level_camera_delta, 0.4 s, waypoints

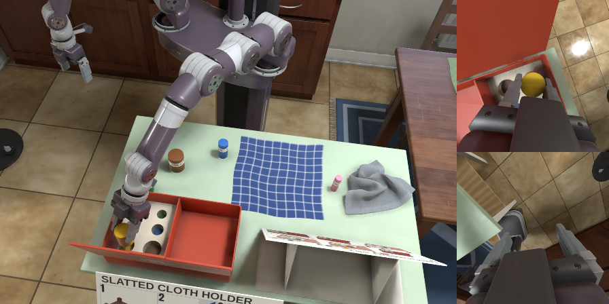R -490 966 1016, 0 100 0, -85 0 53, 94. L -260 1035 464, -31 87 -39, -78 0 62, 45. Base. Camera 1155, 2 81 58, 100 -3 0

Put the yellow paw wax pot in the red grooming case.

R500500500 L498509499500500500494 B500500500
